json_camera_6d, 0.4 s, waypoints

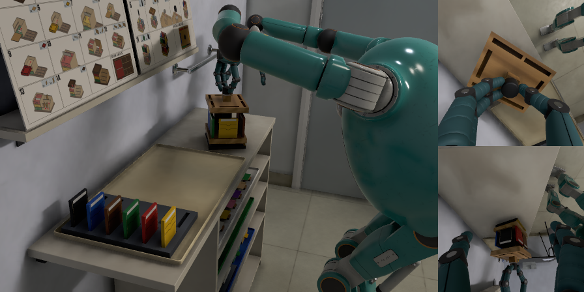R 102 -263 1709, -19 97 -17, 95 14 -27, 126, tips 0 -75 146, 12 74 147, -12 74 147. L 28 -197 1476, -3 91 40, 57 34 -74, 21, tips 0 20 145, 12 -18 146, -12 -19 146. Base. Camera 611, 3 -92 -40
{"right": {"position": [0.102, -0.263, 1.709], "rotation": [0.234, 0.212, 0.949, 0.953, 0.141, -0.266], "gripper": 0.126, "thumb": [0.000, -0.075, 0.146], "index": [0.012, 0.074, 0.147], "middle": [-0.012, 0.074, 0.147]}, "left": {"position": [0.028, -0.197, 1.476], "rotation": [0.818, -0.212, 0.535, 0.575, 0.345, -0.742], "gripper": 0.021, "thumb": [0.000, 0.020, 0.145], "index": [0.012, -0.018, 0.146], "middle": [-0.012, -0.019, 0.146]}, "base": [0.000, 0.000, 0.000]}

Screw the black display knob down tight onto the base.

{"right": {"position": [0.102, -0.264, 1.709], "rotation": [0.233, 0.211, 0.949, 0.953, 0.143, -0.266], "gripper": 0.126, "thumb": [0.000, -0.075, 0.146], "index": [0.012, 0.074, 0.147], "middle": [-0.012, 0.074, 0.147]}, "left": {"position": [0.027, -0.197, 1.476], "rotation": [0.944, -0.111, 0.311, 0.330, 0.388, -0.861], "gripper": 0.028, "thumb": [0.000, 0.024, 0.146], "index": [0.012, -0.022, 0.147], "middle": [-0.012, -0.022, 0.146]}, "base": [0.000, 0.000, 0.000]}
